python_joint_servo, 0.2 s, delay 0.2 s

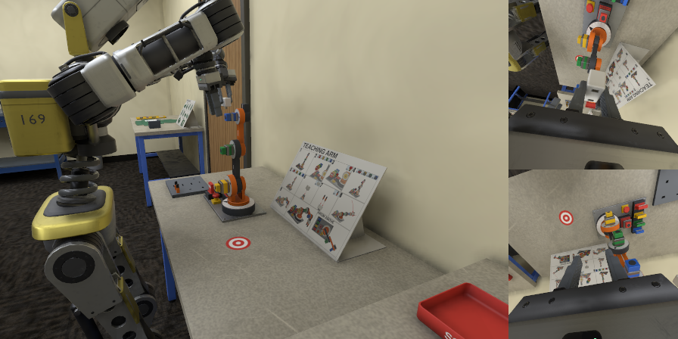R joints 117 3 -93 93 -74 87 -91, 383 70 1145, 20 -1 -98, 0 100 -1, 44. L joints 107 57 -90 82 -56 91 120, 477 254 1167, 0 -50 -87, 100 0 0, 26. Torso joints 464. Base. Camera 114 -857 1242, 38 88 -29, 92 -40 -1
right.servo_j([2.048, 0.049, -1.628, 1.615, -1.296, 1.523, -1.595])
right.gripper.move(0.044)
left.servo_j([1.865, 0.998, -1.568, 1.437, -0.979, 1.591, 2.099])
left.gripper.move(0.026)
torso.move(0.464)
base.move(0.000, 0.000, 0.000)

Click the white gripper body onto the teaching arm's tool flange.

right.servo_j([2.048, 0.048, -1.627, 1.614, -1.296, 1.523, -1.595])
left.servo_j([1.924, 0.713, -1.528, 1.253, -0.954, 1.599, 2.233])
left.gripper.move(0.000)
